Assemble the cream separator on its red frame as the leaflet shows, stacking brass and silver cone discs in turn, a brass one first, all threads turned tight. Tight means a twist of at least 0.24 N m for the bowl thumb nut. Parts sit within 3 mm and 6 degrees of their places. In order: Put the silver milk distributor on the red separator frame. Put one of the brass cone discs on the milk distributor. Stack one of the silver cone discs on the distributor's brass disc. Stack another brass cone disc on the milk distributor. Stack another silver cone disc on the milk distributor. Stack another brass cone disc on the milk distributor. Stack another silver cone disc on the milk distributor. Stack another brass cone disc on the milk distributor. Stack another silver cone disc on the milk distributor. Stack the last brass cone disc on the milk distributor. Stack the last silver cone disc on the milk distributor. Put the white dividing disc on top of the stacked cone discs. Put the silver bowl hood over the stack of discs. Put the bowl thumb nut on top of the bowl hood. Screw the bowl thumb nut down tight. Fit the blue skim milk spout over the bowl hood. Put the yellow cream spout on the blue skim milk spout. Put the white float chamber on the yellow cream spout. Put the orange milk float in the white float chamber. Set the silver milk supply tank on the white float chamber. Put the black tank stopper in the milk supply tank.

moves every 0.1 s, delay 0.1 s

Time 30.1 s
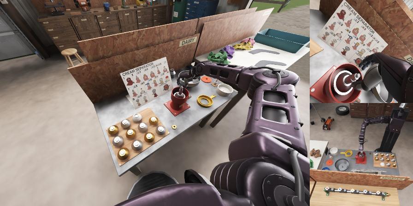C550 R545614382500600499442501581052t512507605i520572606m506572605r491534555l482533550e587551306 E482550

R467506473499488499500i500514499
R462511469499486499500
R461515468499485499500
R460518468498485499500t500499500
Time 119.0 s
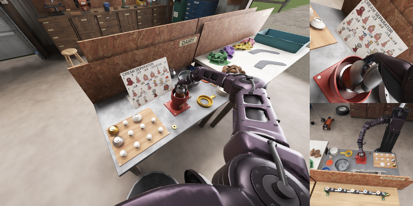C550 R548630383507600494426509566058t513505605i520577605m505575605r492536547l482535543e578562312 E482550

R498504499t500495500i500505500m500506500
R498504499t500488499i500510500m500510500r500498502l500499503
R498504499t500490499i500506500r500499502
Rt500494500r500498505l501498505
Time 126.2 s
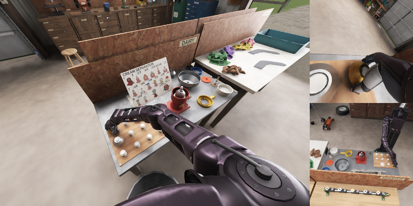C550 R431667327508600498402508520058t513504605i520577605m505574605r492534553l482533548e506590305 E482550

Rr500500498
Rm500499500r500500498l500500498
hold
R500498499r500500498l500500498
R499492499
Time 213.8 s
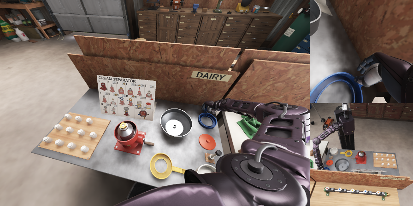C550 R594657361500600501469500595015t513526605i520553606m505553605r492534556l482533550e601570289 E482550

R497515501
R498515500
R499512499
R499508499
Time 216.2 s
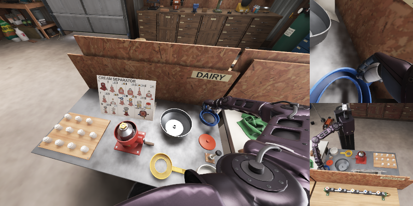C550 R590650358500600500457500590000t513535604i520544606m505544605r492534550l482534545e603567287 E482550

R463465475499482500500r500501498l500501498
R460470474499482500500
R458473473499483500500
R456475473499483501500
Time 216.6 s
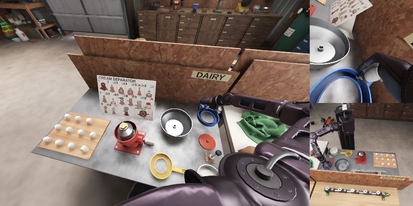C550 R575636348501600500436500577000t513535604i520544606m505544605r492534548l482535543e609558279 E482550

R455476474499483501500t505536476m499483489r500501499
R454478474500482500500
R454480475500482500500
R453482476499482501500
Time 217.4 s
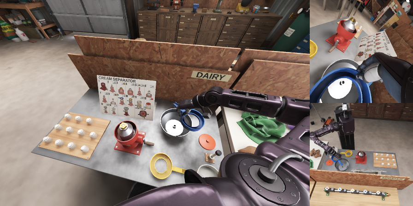C550 R536619327501600500406500535000t513535604i520544606m505544605r492535547l482535543e608556279 E482550

R451486480500483500500
R450486480500483500500e478509532
R449487480500483500500e474506535
R449488481499482501500
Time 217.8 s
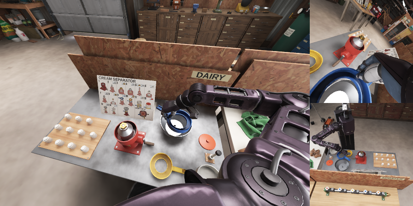C550 R516613318501600501401501510000t513535604i520544606m505544605r492535547l482535543e601561291 E482550

R449488482499482500500
R449488483500483500500
R448489483500483500500
R448490484500483501500
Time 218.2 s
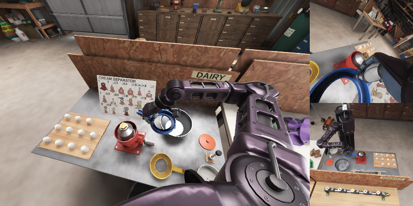C550 R494608310501600500401501484000t513535604i520544606m505544605r492535547l482535543e585563307 E482550

R448491485500483501500e448501526
R448491486500483500500e443497523
R447492487501483500500
R447493488501484501500
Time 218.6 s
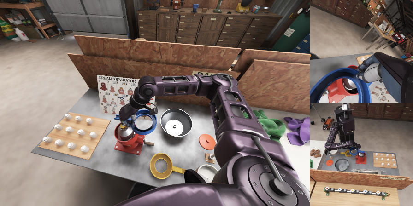C550 R472605304501600500409501459000t513535604i520544606m505544605r492535547l482535543e561564319 E482550

R450495490500484501500
R459498492500487500500
R469501494500490500500
R483501497
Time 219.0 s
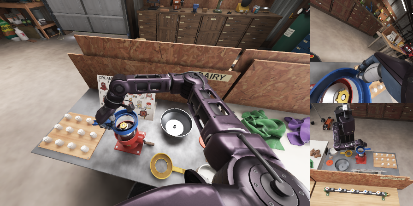C550 R451603301501600500421500439000t513535604i520544605m505544605r492535547l482535543e534565322 E482550

R495500498501498501500
R500500499
hold
hold
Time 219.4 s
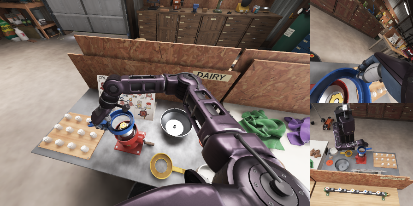C550 R450604301500600500422500438000t513535604i520544605m505544605r492535547l482535543e532565322 E482550

hold
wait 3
R501500499
hold
hold
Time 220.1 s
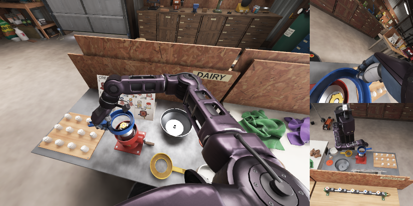C550 R450604301500600500422500438000t513535604i520544605m505544605r492535547l482535543e532565322 E482550

hold
R501505498502498500500
R502511497503495499500
R501516497503496499500
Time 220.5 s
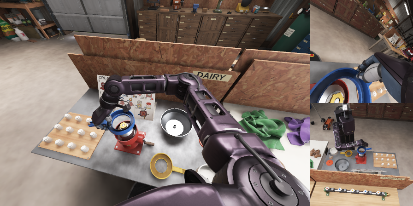C550 R451606301500600502423501436000t513535604i520544605m505544605r492535547l482535543e532566322 E482550

R500520498502498500500
R500523499e502509498
R500524499
R500523499501500500500
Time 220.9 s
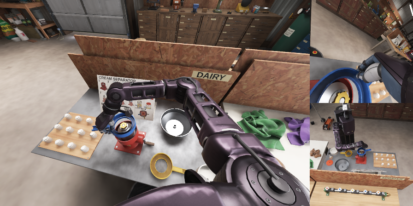C550 R451615300500600504425502434000t513535604i520544605m505544605r492535547l482535543e532571321 E482550

R500522499
R499516499
R499511498
R499506499
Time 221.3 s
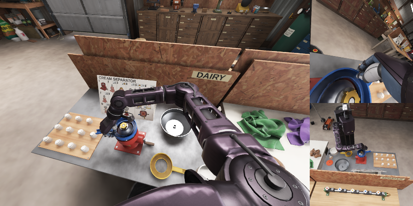C550 R451623300500600504425503434000t513535604i520544606m505544605r492535547l482535543e532575320 E482550

R500502499
hold
hold
hold
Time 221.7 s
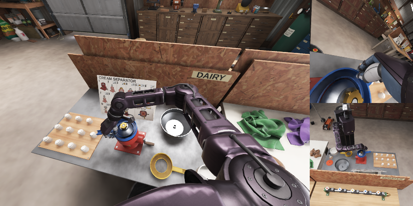C550 R451624300500600504425503434000t513535604i520544605m505544605r492535547l482535543e532576320 E482550

R499499499
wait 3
R499500499500500499500
R499502499500499498500
R498503499500499498500
R499503499
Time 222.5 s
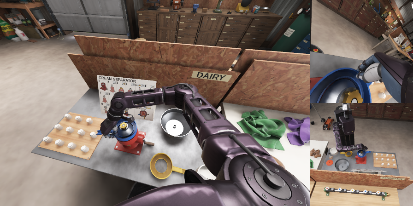C550 R451625300501600504426503433000t513535604i520544605m505544605r492535547l482535543e532576320 E482550

R499503499
R500503499
R500503499
R499503499
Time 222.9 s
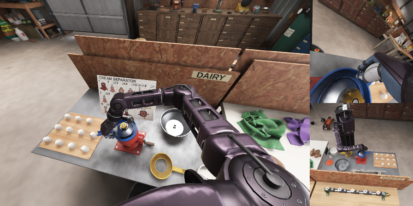C550 R451626300502600504426504433000t513535604i520544605m505544605r492535547l482535543e531576319 E482550

R499502499
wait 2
R500501499t501520491i497490496m499491495
Rt501500500i500499500m500499500
Rt500498500i500502500m500502500
Rt501496500i501504500m501504500
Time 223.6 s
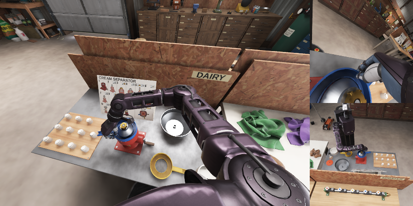C550 R451627301502600504426504433000t512534604i519545606m505545605r492535547l482535543e531577319 E482550

Rt500493500i501511501m500508500r500500501l500500501
Rt500492499i500508499m500508500r500499505l501498502
Rt500495500i500504499m500504500r500499504l500498504
Rl500499503
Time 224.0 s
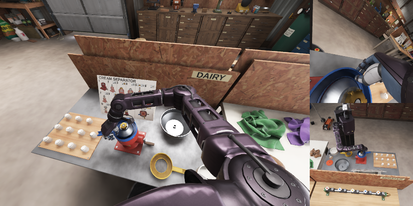C550 R451628301502600504426504433012t513528604i520553606m505552605r492535548l482535544e531577319 E482550

Rr500500502l500500502
Rl500500503
hold
Rr500500502
Rl500500501
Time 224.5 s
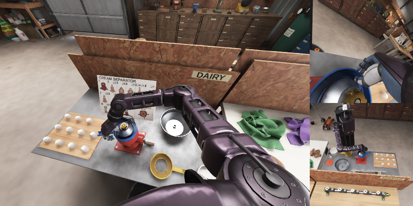C550 R451627301502600504426504433015t513526604i520553605m505553605r492534553l482533549e531577319 E482550

R499496499
R499489499r500500502l501500501
R499483499
R500479499
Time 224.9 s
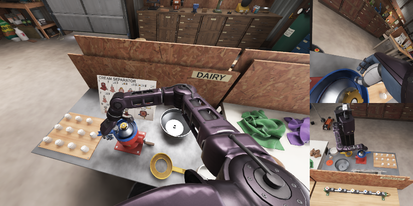C550 R451624301502600504426504433015t513526605i520553605m505553605r492534555l482533550e531576319 E482550

R500474498
R499468499
R499468499e500478505
R500474499e500481504
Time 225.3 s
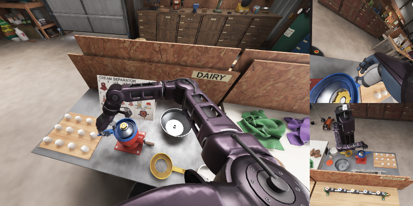C550 R451613301502600504426504433015t513526605i520553605m505553605r492534555l483533550e531570321 E482550

R500483499e500489502
R499492499e498498500
hold
hold
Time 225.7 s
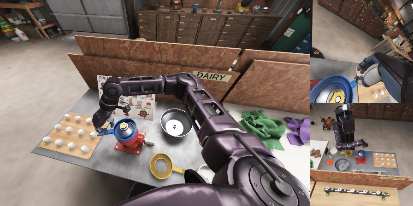C550 R451607301502600504426504433015t513526605i520553605m505553605r492534555l483533550e531565322 E482550

B500501499
B498505493
B494512480
B490521465
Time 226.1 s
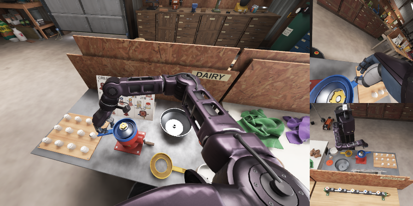C550 R450607300502600504426504433015t513526605i520553605m505553605r492534555l483533550e530565322 E482550

B486529452
B483536442
B482541434
B481544430
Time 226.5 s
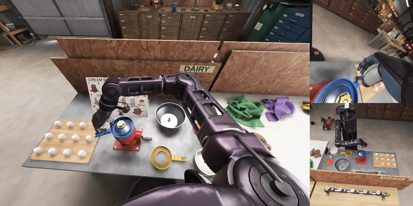C550 R450607300502600504426504433015t513526605i520553605m505553605r492534555l483533550e529565324 E482550

B480545428
B481544429
B482542433
B484538439
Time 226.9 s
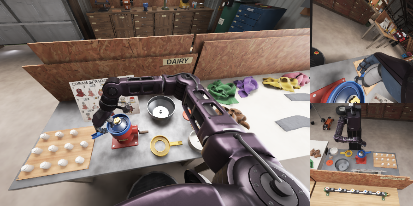C550 R451607301502600504426504433015t513526605i520553605m505553605r492534555l483533550e530565325 E482550

B486531450
B489523462
B493514476
B497506490
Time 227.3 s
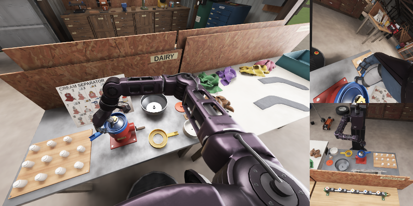C550 R451607301502600504426504433015t513526605i520553605m505553605r492534555l483533550e531566324 E482550

hold
hold
hold
hold
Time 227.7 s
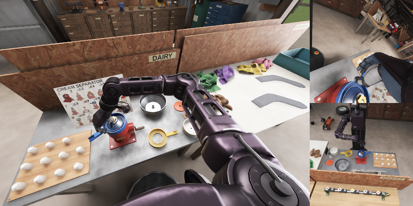C550 R451607300502600504426504433015t513526605i520553605m505553605r492534555l483533550e531565322 E482550

hold
R512506500500501500500
R526512502500502500500
R537519503499502500500
